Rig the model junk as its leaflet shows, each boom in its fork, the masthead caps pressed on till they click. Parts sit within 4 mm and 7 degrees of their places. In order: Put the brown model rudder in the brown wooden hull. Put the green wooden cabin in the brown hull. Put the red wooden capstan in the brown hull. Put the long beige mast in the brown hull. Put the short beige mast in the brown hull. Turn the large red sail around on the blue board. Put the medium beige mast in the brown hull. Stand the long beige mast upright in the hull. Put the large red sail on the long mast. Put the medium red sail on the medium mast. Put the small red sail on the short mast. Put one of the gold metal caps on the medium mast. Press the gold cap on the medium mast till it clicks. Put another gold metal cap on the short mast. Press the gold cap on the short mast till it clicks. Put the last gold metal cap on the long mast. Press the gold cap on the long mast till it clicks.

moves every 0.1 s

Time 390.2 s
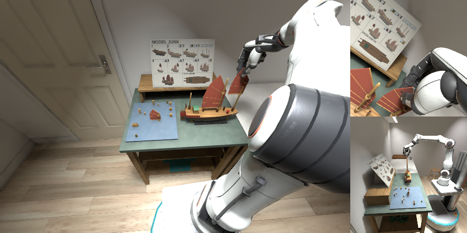C546 R583576404497599511491489599000t521556676i533574677m508573677r486561580l471555576e537527278 E492547

R500510499
hold
hold
R500502500
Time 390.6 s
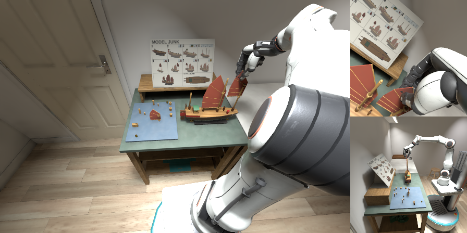C546 R583579404497599511491489599000t521556676i533574677m508573677r486561580l471555576e536527278 E492547

R500505500
R500506500
R500505499
R500505499
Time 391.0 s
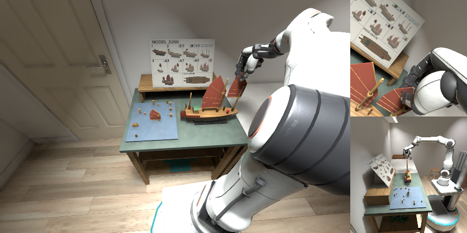C546 R583581404497599511491489599000t521556676i533574677m508573677r486561580l471555576e536527278 E492547

R500504499
R499504499
R499504499
hold
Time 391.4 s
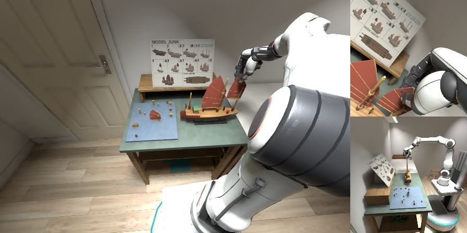C546 R583583404498599511491489599000t521556676i533574677m508573677r486561580l471555576e536527278 E492547

hold
hold
R500506500
R500514500
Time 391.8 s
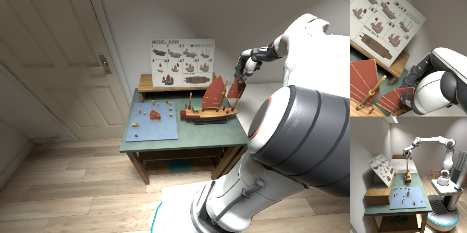C546 R583585404498599511491489599000t521556676i533574677m508573677r486561580l471555576e536527278 E492547

R500519500
R500520499
R500521499
R500521499
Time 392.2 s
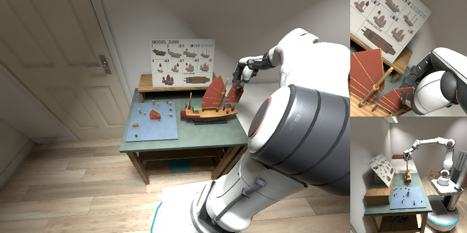C546 R583594404498599511491489599000t521556676i533574677m508573677r486561580l471555576e536527278 E492547

R500517499
R500511499
R500509499
R500507500
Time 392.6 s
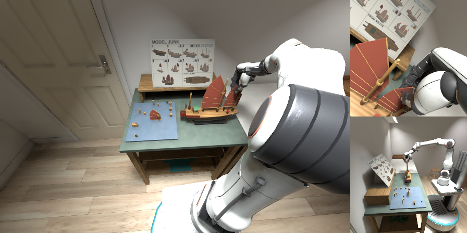C546 R583600404498599511491489599000t521556676i533574677m508573677r486561580l471555576e537527278 E492547

R500504500
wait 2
Rt502515495i498493497m500492496l500500501
Rt499500500i500499500m500499500r500500499l500500501
Rt500499500i500501500m500501500r500500499l501500500
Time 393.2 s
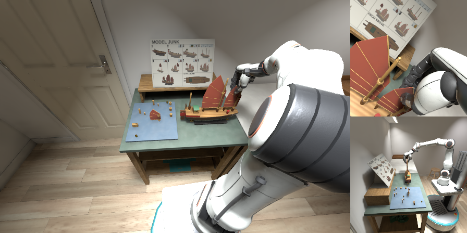C546 R583601404498599511491489599000t521555676i533575678m508574678r486561580l470555576e537527279 E492547

Rt500499500i500502500m500502500r500500499l501500500
Rt500499500i500502500m500502500r499500500
Rt500498500i500503500m500503500r499500500
Rt501491500i500510500m500511500r500499502l501500502
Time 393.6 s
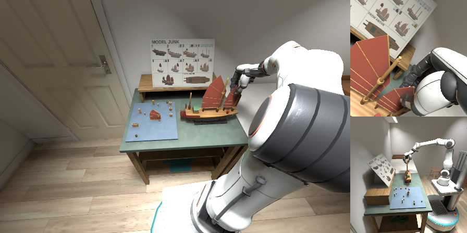C546 R583601404498599511491489599003t521552676i533578678m508577678r486561580l470554576e537527279 E492547

Rt501490500i500512500m500513500r501495505
Rt500493500i501509500m501510500r500497508l500501505
Ri501504500r500499506l500501505
Rr500500504l500500503
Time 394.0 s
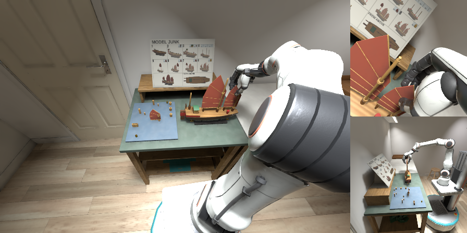C546 R583601404498599511491489599023t521544676i534588678m509589678r486558588l470555581e537527279 E492547

Rr500500503l501500503
Rr500500503
Rr500500503
Rr500500503l500501501
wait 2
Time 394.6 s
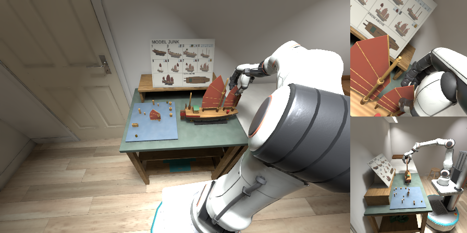C546 R583601404498599511491489599024t521544676i534589678m509589678r486557593l470555584e537527279 E492547

R499491499
R499480499
R499468499
R500460499
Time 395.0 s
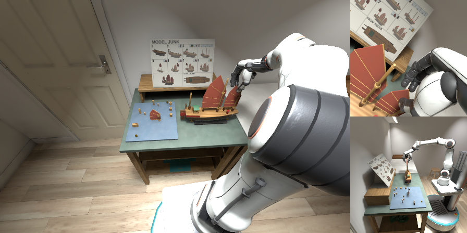C546 R583593404498599511491489599024t521544676i534589678m509589678r486557594l470556584e536527278 E492547

R500454498
R499452498
R498451499
R494452499
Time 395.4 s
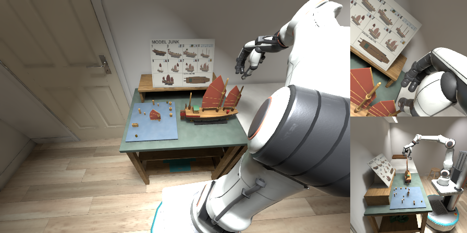C546 R582572404498599511491489599024t521544676i534589678m509589678r486557594l470556584e536527278 E492547

R482460498
R468471497
R458492497
R455511497
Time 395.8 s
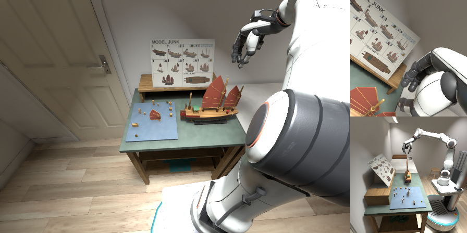C546 R570560403498599511491489599024t521544676i534589678m509589678r486557594l470556584e534526274 E492547

R454523497500500500500
R454525497
R456525496500500500500
R456525496
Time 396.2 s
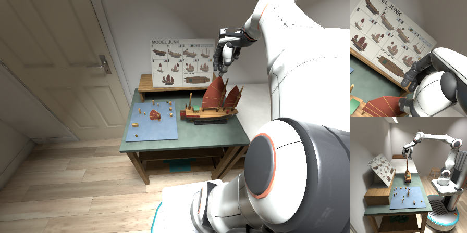C546 R550571402499599510491490599024t521544676i534589678m509589678r486557594l470556584e530527264 E492547

R456525497
R455526497500500501500
R457525497500501501500
R457525497
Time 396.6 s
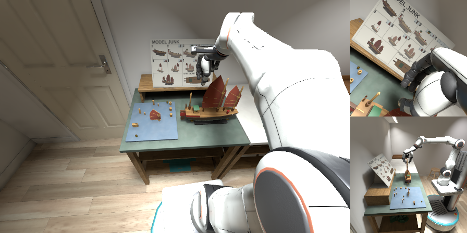C545 R530583401499600510492490599024t521544676i534589678m509589678r486557594l470556584e531527258 E492547

R456525497
R455526497500500500500
R456526497
R456526497
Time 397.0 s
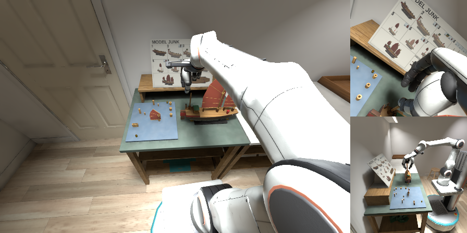C545 R511595399500600510493490599024t521544676i534589678m509589678r486557594l470556584e534527258 E492547

R456525497500500501500
R455526497
R456526497
R456526497500501501500
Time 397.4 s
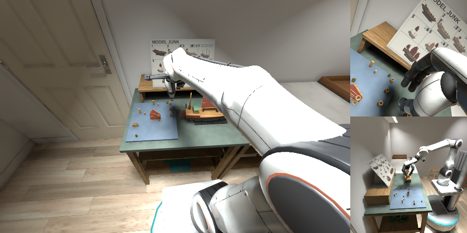C545 R491606398501600510493491599024t521544676i534589678m509589678r486557594l470556584e535527264 E492547

R456525497
R457525497
R460523497
R465520497
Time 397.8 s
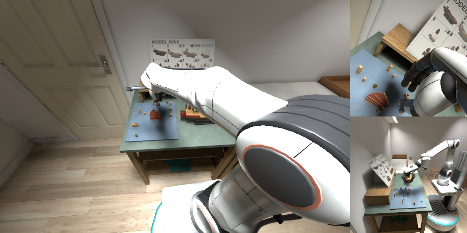C546 R472617397501600509494491599024t521544676i534589678m509589678r486557594l470556584e531526274 E492547

R477518498500500501500
R489515499
R498508500
hold
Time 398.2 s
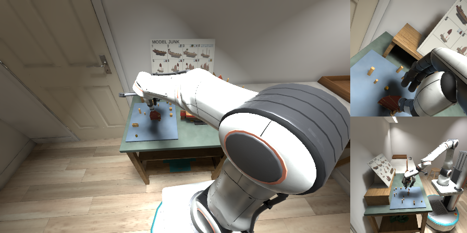C546 R465624396501600509494491599024t521544676i534589678m509589678r486557594l470556584e528527278 E492547

hold
hold
hold
hold
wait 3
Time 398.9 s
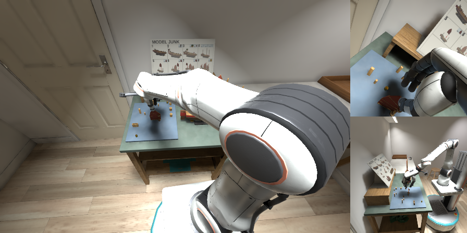C546 R465624397500600509494491599024t521544676i534589678m509589678r486557594l470556584e528527278 E492547

R502507499
R502515498501500501500
R502520498
R501521499
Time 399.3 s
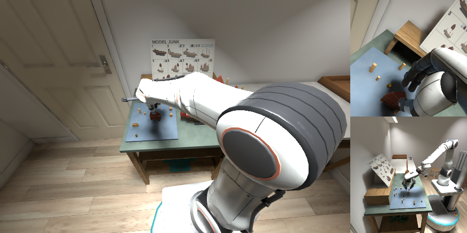C546 R465631396500599510494490599024t521544676i534589678m509589678r486557594l470556584e527527279 E492547

R501517500
R501511499
R501504499
hold
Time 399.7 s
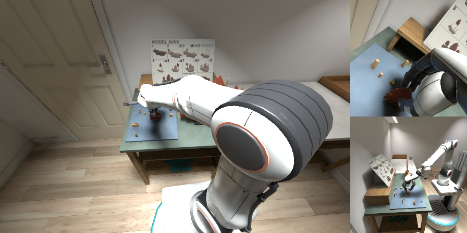C546 R465635396499599510494490599024t521544676i534589678m509589678r486557594l470556584e526527281 E492547

hold
Rt500501500i500498500m500498500
Rt500503500i500496500m500496500
Rm500496500
Rt500503500i500496500m500496500
Rt500503500i500496500m500496500
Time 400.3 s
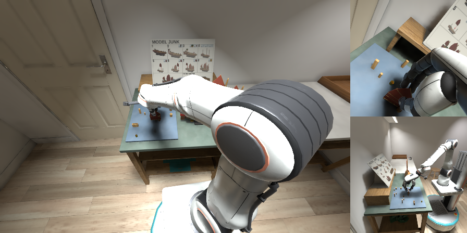C546 R465635396499599510494490599016t521547676i534584678m509584678r486557594l470556584e526527281 E492547

Ri500496500m500496500
Rt500503500i500496500m500496500
Rt500503500i500496500m500496500
Rt500503500i500496500m500496500
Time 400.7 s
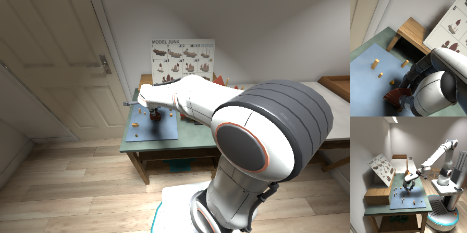C546 R465635396499599510494490599008t521550676i534579678m509579678r486557594l470556584e526527281 E492547

Rt500503500i500495500m500495500
Rt500503500i500495500m500495500
Rt500503500
Rt500501500
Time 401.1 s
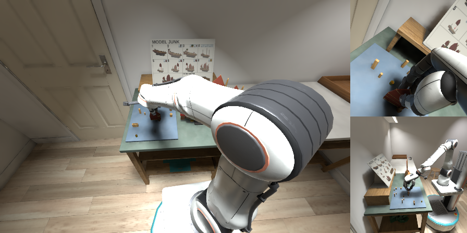C546 R465635396499599510494490599000t521553676i534574678m509574678r486557594l470556584e526527281 E492547

Rt501510497i498495498m500496498r500500498l500500499
Rt502522492i497490496m499490495r500500496l501500496
Rt504531487i496486494m499486492
Rt504529488r499500496l501501496
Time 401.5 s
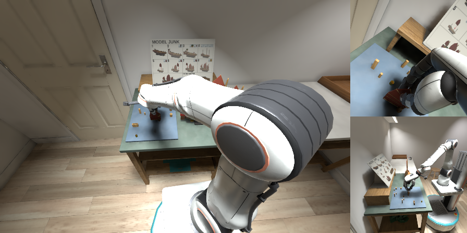C546 R465635396499599510494490599000t521556676i533573678m509573677r486557590l470556581e526527281 E492547

R501498499t503529488i496485494m498486492r499500496l501501496
R501493499r500500496
R501487499r500501496l500501497
R501482500t504529488r500501496l500501497
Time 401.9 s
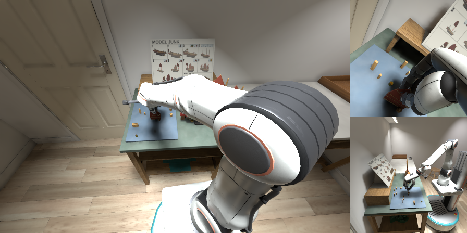C546 R466632396499599510494490599000t521556676i533573678m508573677r486557585l470557577e527527280 E492547

R502480499
R502481499r500501496l500501497
R501486499
R500493500
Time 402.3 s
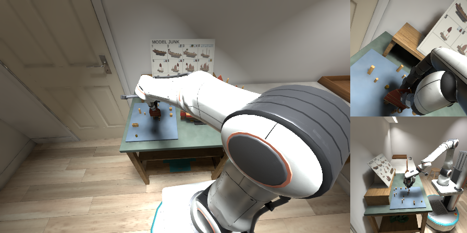C545 R466625396499599510494490599000t521556676i533573678m508573677r486558581l469558573e528527277 E492547

R500497500r499502499l500501499
hold
hold
Rr500501499l502498502
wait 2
Rl501498502
hold
Rl502498502
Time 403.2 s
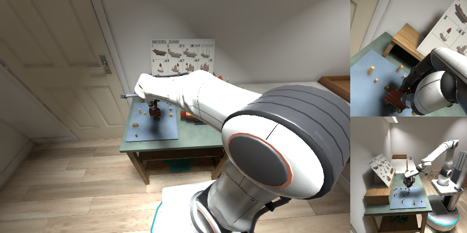C546 R466625396499599510494490599000t521556676i533573678m508573677r486560580l470555575e528527277 E492547

hold
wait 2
R504492500
R509483501
R519476502
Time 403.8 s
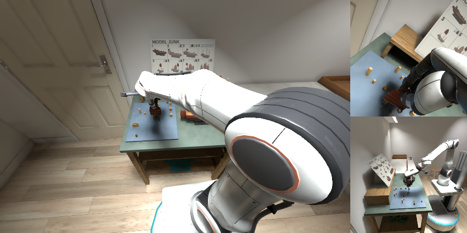C546 R467621396499599510494490599000t521556676i533573678m508573677r486560580l471555575e530526276 E492547

R529473504
R535469505500500501500
R537467506
R537466506
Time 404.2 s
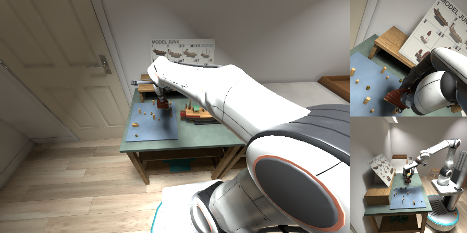C546 R481608399498599510494489599000t521556676i533573678m508573677r486560580l471555575e534526268 E492547

R538466506500500500500
R538466505
R538467505500500500500
R538466506
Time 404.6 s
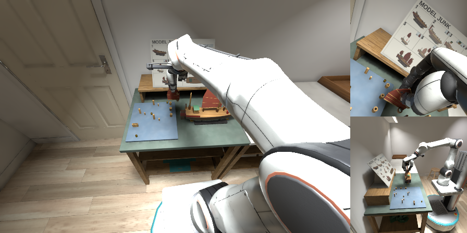C545 R497594401497599511494489599000t521556676i533573678m508573677r486560580l471555575e535527262 E492547

R537467506499500500500
R534469505
R530474505500500500500
R520489503
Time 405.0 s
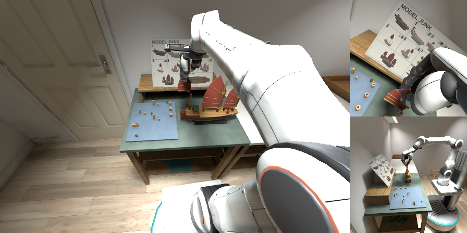C546 R512580404496599510494490599000t521556676i533573678m508573677r486560580l471555575e533527262 E492547

R511502502
R504506501
R502502500
hold
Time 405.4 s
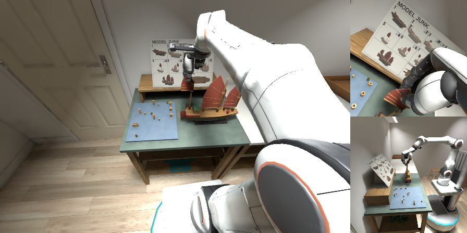C546 R515581404496599510494490599000t521556676i533573678m508573677r486560580l471555575e533527262 E492547

hold
hold
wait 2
R499500500
hold
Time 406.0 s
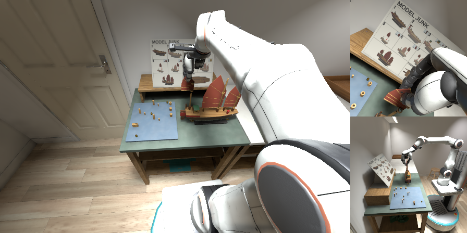C546 R515581405496599510494490599000t521556676i533573678m508573677r486560580l471555575e533527262 E492547

hold
R501499499
hold
R501502499
R500506500
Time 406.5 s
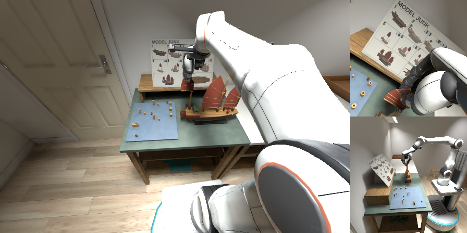C545 R515582405496599510494490599000t521556676i533573678m508573677r486560580l471555575e533527262 E492547

R500507500
R500507499
R500506499
R500505500
